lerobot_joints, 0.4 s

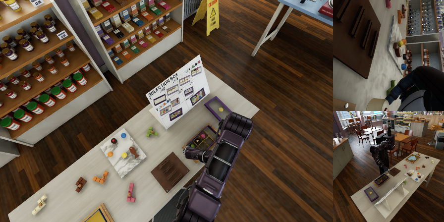R joints 5 105 -100 127 -78 -59 103, 185 -413 85, 40 -47 -79, 79 61 4, 17, tips 13 19 104, 13 60 105, 6 38 53, -8 35 47, -18 35 43. Torso joints 769. Base. Camera 152 -210 1008, 26 -35 -90, -88 -48 -6
{"j1.pos": 5.1, "j2.pos": 105.1, "j3.pos": -99.9, "j4.pos": 126.9, "j5.pos": -78.3, "j6.pos": -59.1, "j7.pos": 103.3, "grip.pos": 21, "thumb_x.pos": 12.6, "thumb_y.pos": 19.4, "thumb_z.pos": 104.3, "index_x.pos": 12.7, "index_y.pos": 60.0, "index_z.pos": 105.3, "middle_x.pos": 5.7, "middle_y.pos": 37.6, "middle_z.pos": 52.6, "ring_x.pos": -8.2, "ring_y.pos": 34.9, "ring_z.pos": 47.5, "little_x.pos": -18.1, "little_y.pos": 34.5, "little_z.pos": 43.3, "t1.pos": 769.1, "forward.pos": 0.0, "left.pos": 0.0, "turn_left.pos": 0.0}

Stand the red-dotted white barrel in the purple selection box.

{"j1.pos": 1.7, "j2.pos": 101.4, "j3.pos": -108.6, "j4.pos": 122.3, "j5.pos": -79.4, "j6.pos": -71.7, "j7.pos": 108.8, "grip.pos": 2, "thumb_x.pos": 12.6, "thumb_y.pos": 30.5, "thumb_z.pos": 102.1, "index_x.pos": 14.3, "index_y.pos": 49.0, "index_z.pos": 102.5, "middle_x.pos": 5.7, "middle_y.pos": 37.6, "middle_z.pos": 52.6, "ring_x.pos": -8.2, "ring_y.pos": 35.0, "ring_z.pos": 47.2, "little_x.pos": -17.9, "little_y.pos": 34.6, "little_z.pos": 43.3, "t1.pos": 769.1, "forward.pos": 0.0, "left.pos": 0.0, "turn_left.pos": 0.0}
